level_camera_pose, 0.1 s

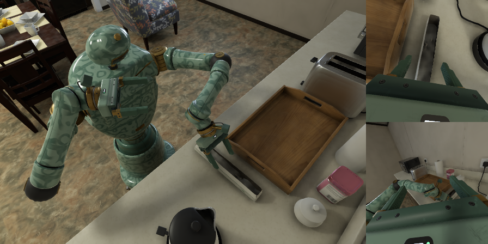R -143 426 436, 99 7 12, 12 1 -99, 110. L 107 724 374, 44 76 -48, -74 0 -68, 76. Camera 796, -5 79 61, 100 6 0
R464607359599507512512501401110 L527681343544576452426500432076

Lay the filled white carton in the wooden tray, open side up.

L529688342543576452426500432074
